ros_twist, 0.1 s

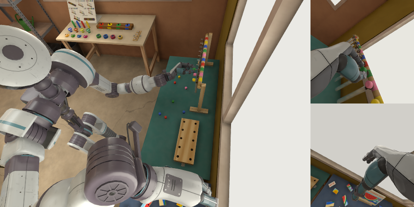R 710 -264 745, 0 0 -100, 100 0 0, 119, tips 21 -14 152, 30 130 154, 6 130 155. L 646 576 329, 100 2 0, 2 -100 0, 6, tips 21 -40 153, 23 -77 154, 9 -55 80. Base. Camera 717 -313 1253, -24 50 -83, 96 26 -13

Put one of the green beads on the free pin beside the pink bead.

right_twist: {linear: {x: 0.000, y: 0.000, z: 0.000}, angular: {x: 0.00, y: 0.00, z: 0.00}}
right_gripper: {position: 0.119}
right_thumb: {thumb_x: 0.000, thumb_y: 0.000, thumb_z: 0.000}
right_index: {index_x: 0.000, index_y: 0.000, index_z: 0.000}
right_middle: {middle_x: 0.000, middle_y: 0.000, middle_z: 0.000}
left_twist: {linear: {x: 0.031, y: -0.004, z: 0.000}, angular: {x: 0.00, y: 0.00, z: 0.00}}
left_gripper: {position: 0.000}
left_thumb: {thumb_x: 0.000, thumb_y: 0.000, thumb_z: 0.000}
left_index: {index_x: 0.000, index_y: 0.000, index_z: 0.000}
left_middle: {middle_x: 0.000, middle_y: 0.000, middle_z: 0.000}
cmd_vel: {linear: {x: 0.000, y: 0.000}, angular: {z: 0.00}}
